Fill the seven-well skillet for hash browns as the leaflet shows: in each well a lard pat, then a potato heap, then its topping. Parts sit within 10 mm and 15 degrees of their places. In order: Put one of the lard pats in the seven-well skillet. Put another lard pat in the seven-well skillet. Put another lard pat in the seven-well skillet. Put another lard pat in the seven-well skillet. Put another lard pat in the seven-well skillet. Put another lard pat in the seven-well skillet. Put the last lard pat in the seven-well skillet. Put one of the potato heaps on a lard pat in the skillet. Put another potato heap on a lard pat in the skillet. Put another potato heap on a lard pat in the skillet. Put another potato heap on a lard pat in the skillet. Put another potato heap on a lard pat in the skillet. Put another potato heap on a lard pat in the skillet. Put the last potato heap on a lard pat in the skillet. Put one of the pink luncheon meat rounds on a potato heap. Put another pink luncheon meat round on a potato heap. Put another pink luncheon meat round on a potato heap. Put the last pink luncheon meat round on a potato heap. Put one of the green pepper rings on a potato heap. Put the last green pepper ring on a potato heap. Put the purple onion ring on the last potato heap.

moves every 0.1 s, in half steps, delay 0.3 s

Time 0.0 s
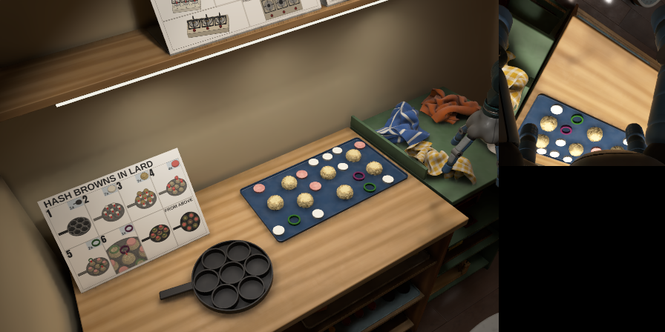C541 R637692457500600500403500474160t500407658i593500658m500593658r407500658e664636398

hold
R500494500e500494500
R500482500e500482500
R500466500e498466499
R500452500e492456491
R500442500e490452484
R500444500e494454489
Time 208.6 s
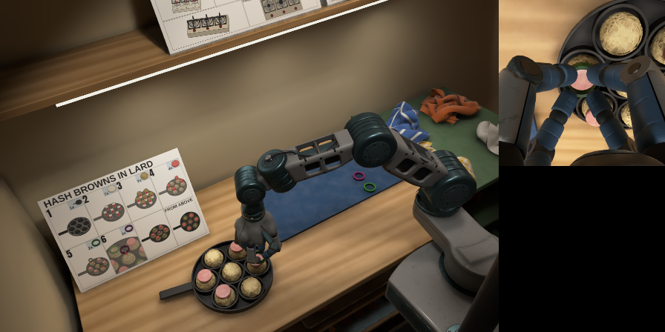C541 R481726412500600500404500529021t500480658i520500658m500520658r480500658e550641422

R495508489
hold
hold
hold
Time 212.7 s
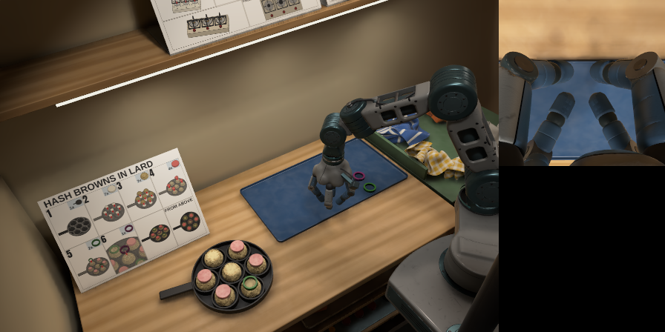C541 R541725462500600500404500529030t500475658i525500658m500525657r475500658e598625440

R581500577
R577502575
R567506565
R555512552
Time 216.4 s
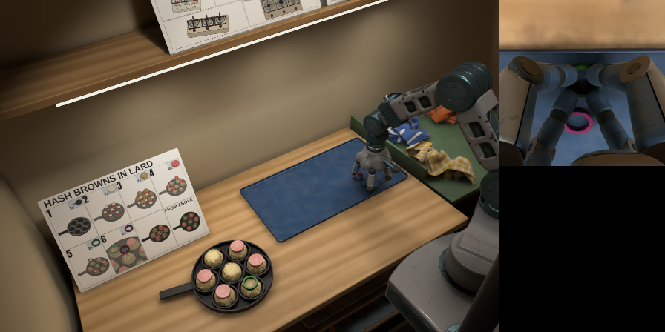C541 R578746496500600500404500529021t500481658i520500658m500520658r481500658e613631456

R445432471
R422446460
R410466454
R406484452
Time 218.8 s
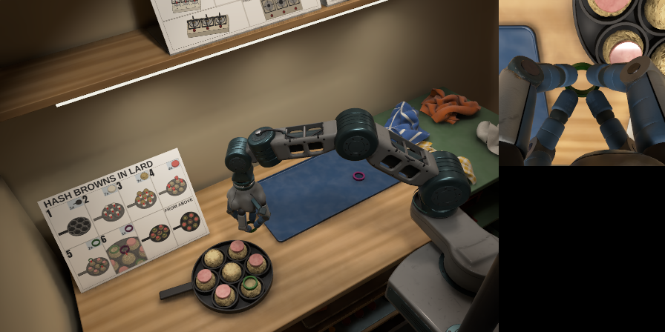C541 R474726441501600500404501529020t500481658i520500658m500520658r481500658e543646434

R434510464
R455512478
R471514487
R486508495
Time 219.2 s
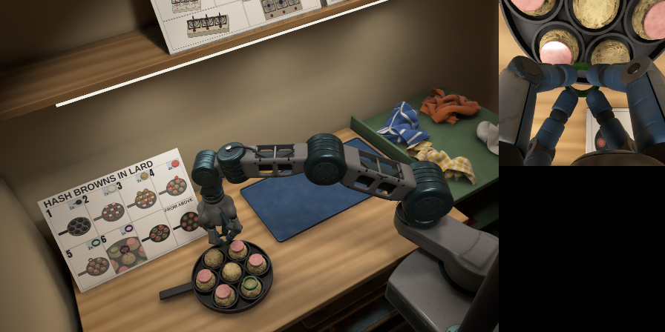C541 R454727431501600500404501529020t500481658i520500658m500520658r481500658e525656425

hold
hold
R500512500
R499524498
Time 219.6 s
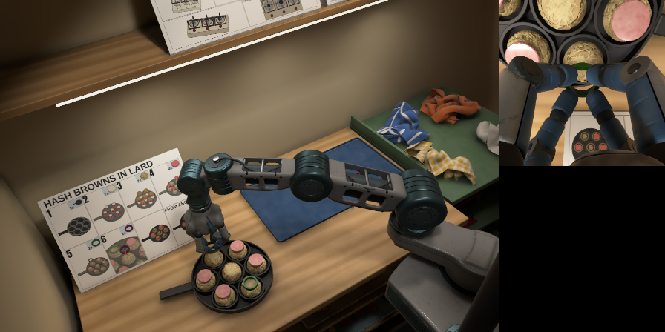C541 R447729427500600500404501529020t500481658i520500658m500520658r481500658e519662421

R500530500
R500528500e501520504
R500520500e501518504
R500514500e498506501
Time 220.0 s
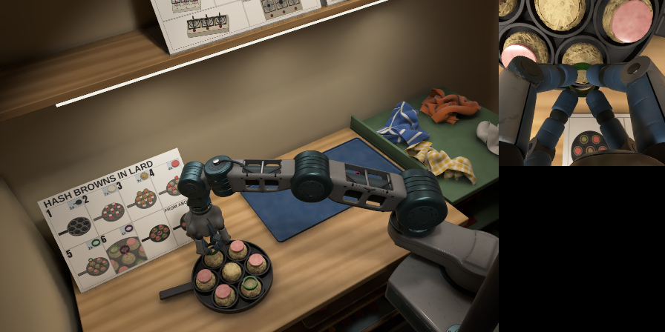C541 R447732427500600500404500529020t500481658i520500658m500520658r481500658e519663421

Rt500503498i495500497m500495497r505500497
Rt500499499i500500499m500500499r499500499
Rt500495500i504500500m500504500r495500500
Rt500495500i505500500m500505500r495500500
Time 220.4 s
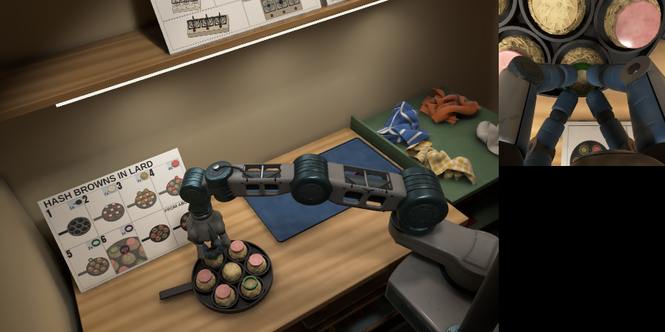C541 R447736427500600500404500529020t500481658i520500658m500520658r481500658e518666421

hold
Rm500502500
hold
hold
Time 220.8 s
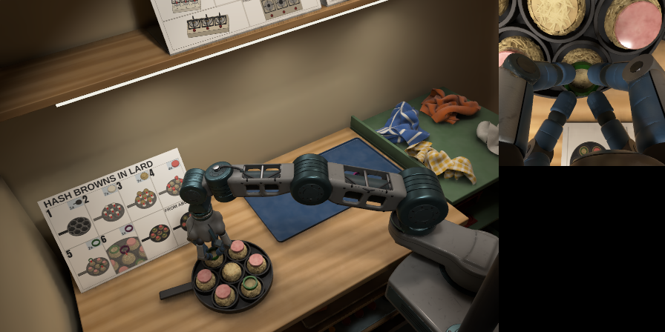C541 R447737427500600500404500529027t500477657i522500658m500523657r477500657e518666421

hold
R500488500
R502474503
R514460509
R530454521
R555460539
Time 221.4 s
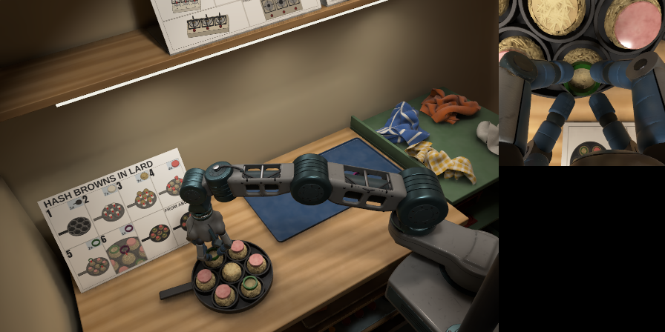C541 R447736427500600500404500529030t500475657i525500658m500525657r476500657e519665421

R579472554
R593484561e586450554
R593492561
R593496561
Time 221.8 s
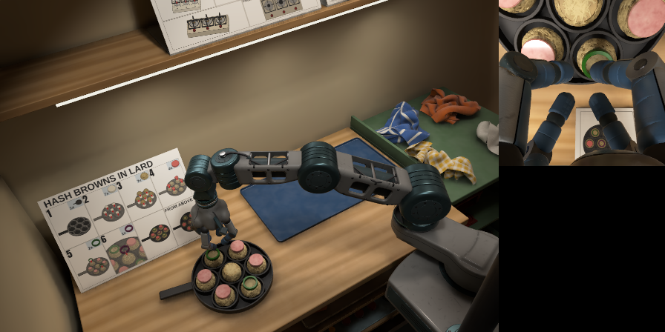C541 R453727432500600500404500529030t500475657i525500658m500525657r476500657e525657425

R592498562
R593500564
R592500562
R592498562
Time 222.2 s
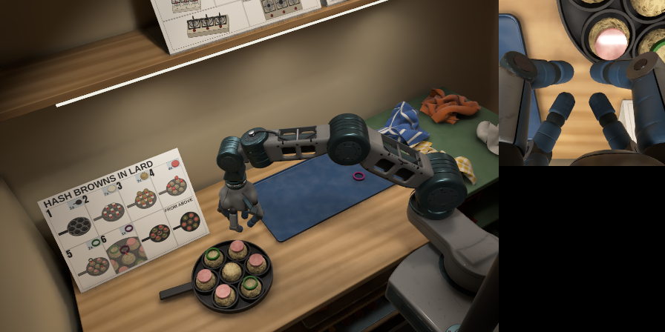C541 R473725445499600500404499529030t500475657i525500658m500525657r476500657e544647435

R592498562e573478529
R592500562e573480526
R592500562e569480524
R592500562e568482522
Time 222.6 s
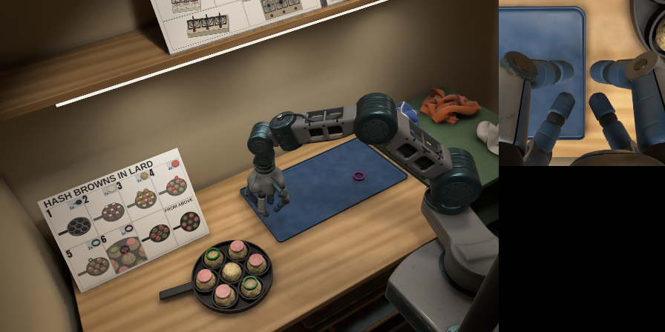C541 R493725458499600500404499529030t500475657i525500658m500525657r476500657e560639443

R592500562
R591498565
R590500563
R592500562
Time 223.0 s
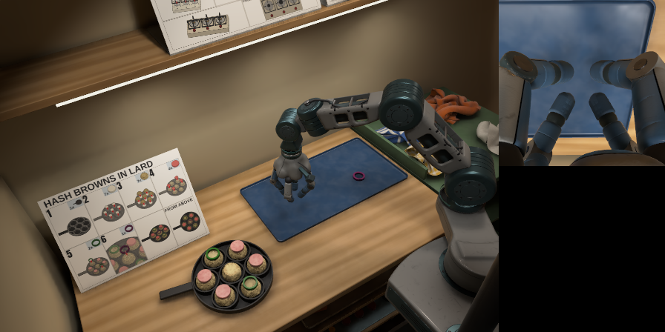C541 R512725472500600500404499529030t500475657i525500658m500525657r476500657e576635448

R592500562
R592500562
R590500563
R590500563
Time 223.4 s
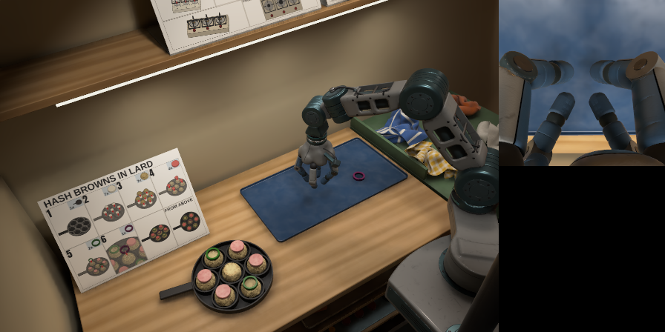C541 R532725485500600500404500529030t500475657i525500658m500525657r476500657e590631452

R589500562e550506518
R577506553
R563512543
R539514531
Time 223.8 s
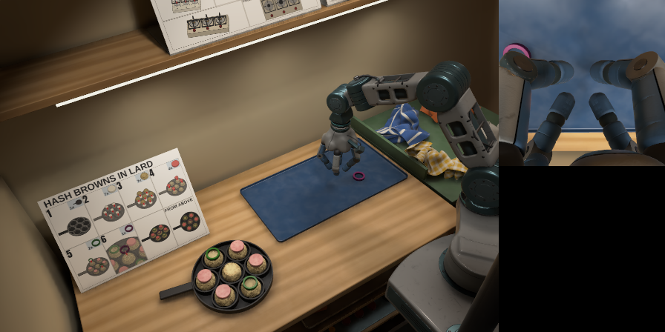C541 R552725499500600500404500529030t500475657i525500658m500525657r476500657e601629455

R523514518
R512508506
R504502502
hold
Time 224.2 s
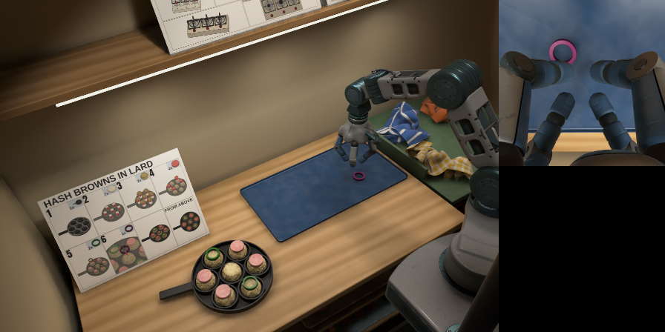C541 R566727508500600500404500529030t500475657i525500658m500525657r476500657e608631459

hold
R511518502
R522536506
R523554508
R518564504
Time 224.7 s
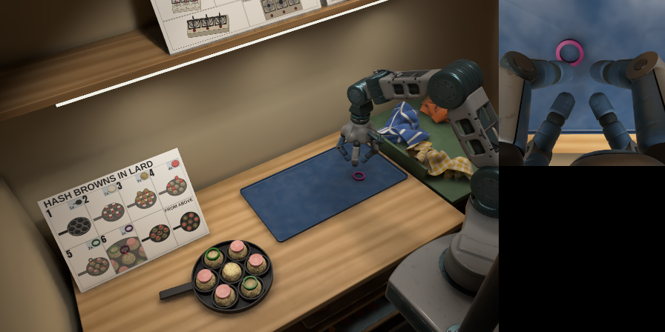C541 R567728509500600500404500529030t500475657i525500658m500525657r476500657e609631459

R508560501
R503546500
R500530500
R499516498
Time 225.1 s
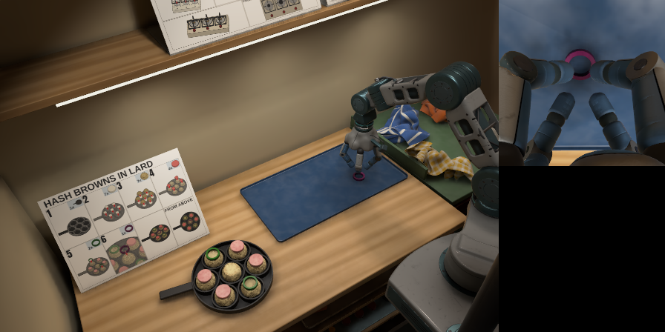C541 R571739511500600500404500529030t500475657i525500658m500525657r476500657e608635463

R499506498
R500502500
hold
Rt500504500i495500500m500496500r505500500
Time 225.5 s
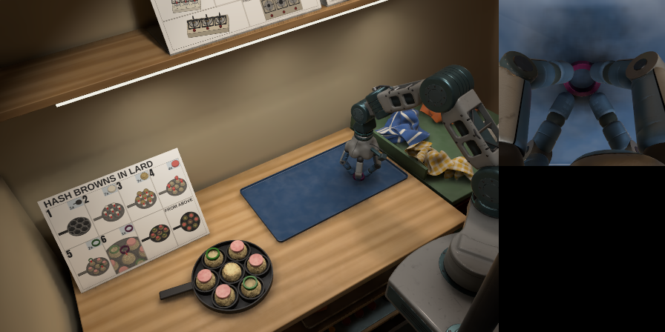C541 R572746511500600500404500529030t500475657i525500658m500525657r476500657e607638465

hold
Rt500504500i495500500m500496500r505500500
Rt500505500i494500500m500496500r505500500
Rt500500501i495500500m500496500r501500500
Ri500500499m500496500
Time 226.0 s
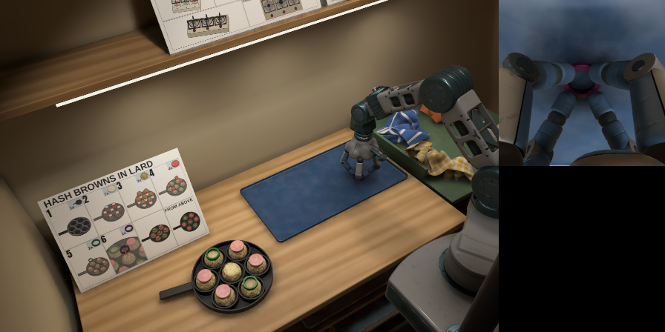C541 R572746511500600500404500529025t500478657i522500658m500522657r478500658e607638465

Rt500504498i495500497m500497498r505500497
Rt500507497i491500496m500492496r510500496
Ri490500496r510500496
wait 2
R500492500
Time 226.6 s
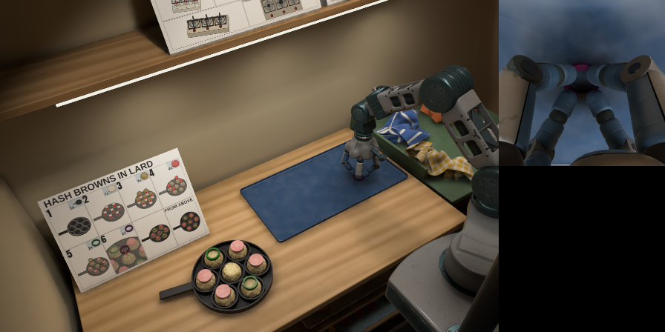C541 R572746511500600500404500529022t500479658i520500658m500520658r480500658e607638465

R500480500
R496460498
R491444491
R472434475
R452432458
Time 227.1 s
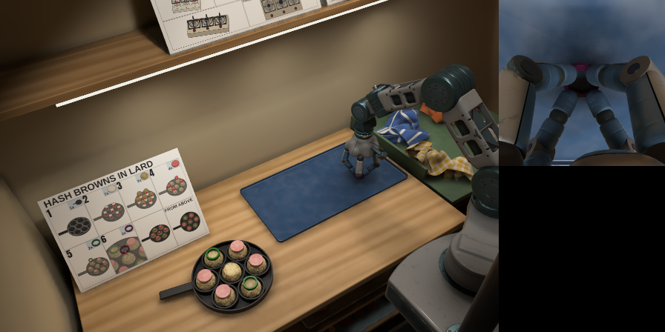C541 R572743510500600500404500529022t500479658i519500658m500520658r480500658e607637464

R435446444
R426466435e475490469
R421484431
R420492430
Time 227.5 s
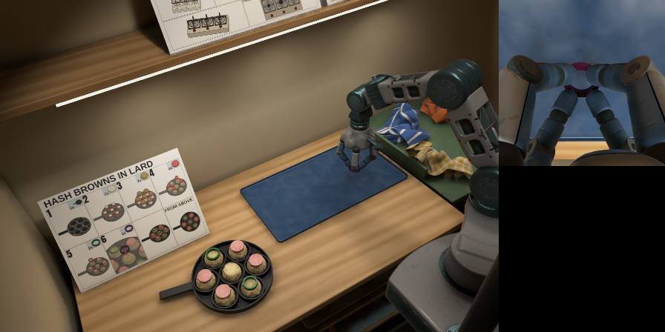C541 R564729504500600501404500529022t500479658i519500658m500520658r480500658e608630458

R418498431
R418500431
R420500430
R419500428
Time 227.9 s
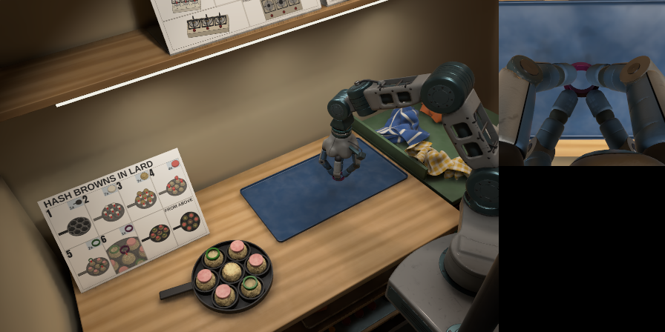C541 R547726489500600500404500529022t500479658i519500658m500520658r480500658e601629452

R418500428
R420500430e450516479
R420502430
R420500430
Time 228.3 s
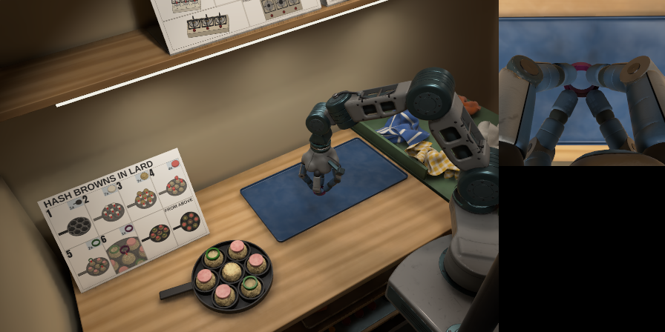C541 R530726474500600500404500529022t500479658i519500658m500520658r480500658e590629448

R417500429
R418500431
R421500431
R420500430
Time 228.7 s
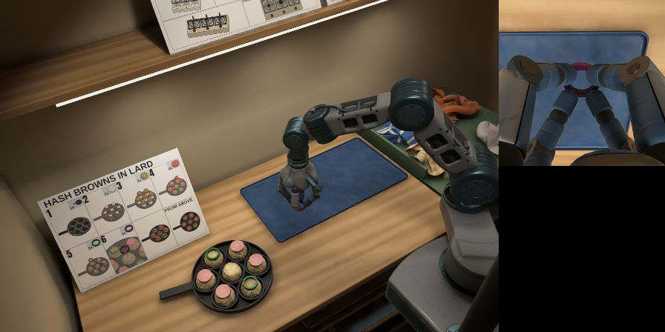C541 R512726459500600500404500529022t500479658i519500658m500520658r480500658e578632443

R420500430
R420500430
R420500430e434534466
R418500428
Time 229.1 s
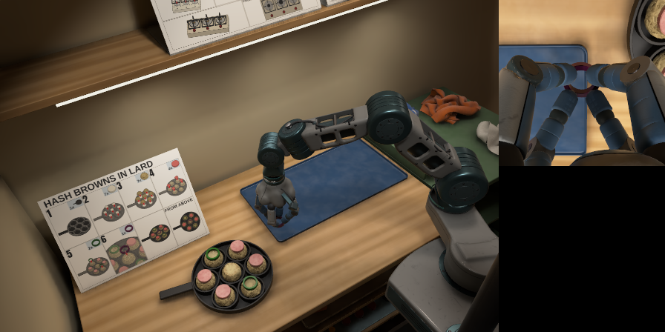C541 R495726444501600500404501529022t500479658i519500658m500520658r480500658e564636437

R420502430
R421502431
R431506439
R444510449
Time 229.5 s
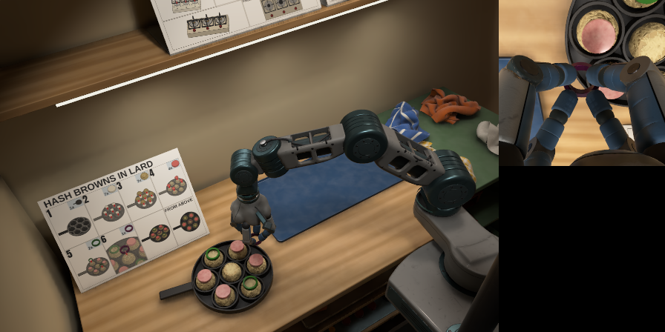C541 R477726428501600500404501529022t500479658i519500658m500520658r480500658e549643430

R461512466
R477512482
R491508491
hold
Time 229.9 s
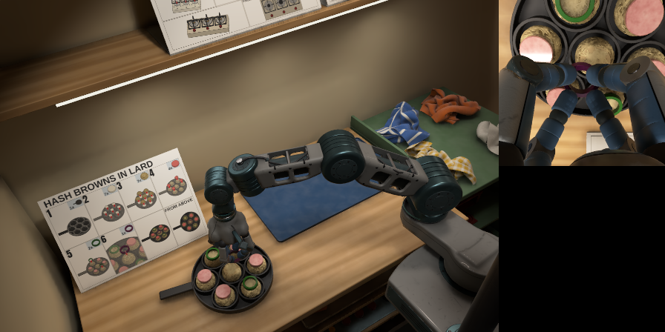C541 R463728416501600500404501529022t500479658i519500658m500520658r480500658e535649421

R500500500
hold
hold
hold
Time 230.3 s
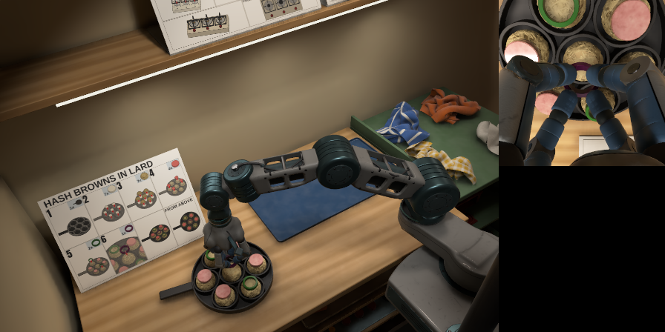C541 R461729414500600500404500529022t500479658i519500658m500520658r480500658e532651419

R499510498
R499524498
R499530498
R500528500
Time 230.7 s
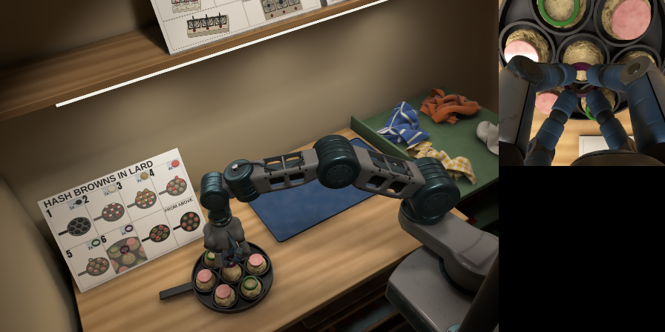C541 R461729415500600500404500529022t500479658i519500658m500520658r480500658e532651420

R500520500
R500514500t500506497i491500496m500493496
Rt500504498i494500497m500495497r506500497
Rt500499499i500500499m500501499r500500499
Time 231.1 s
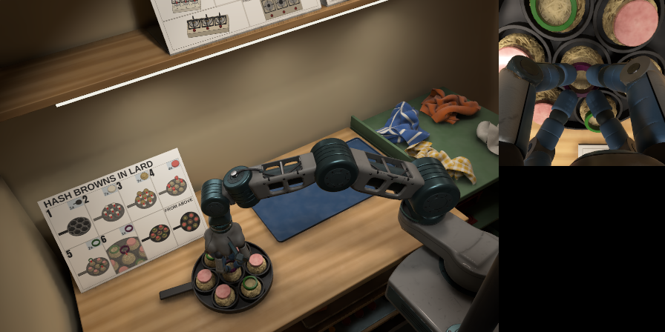C541 R461735414500600500404500529022t500479658i519500658m500520658r480500658e531654419

Rt500497499i505500499m500504500r496500499
Rt500496500i505500500m500505501r495500500
Ri505500500m500504501
Rr498500500
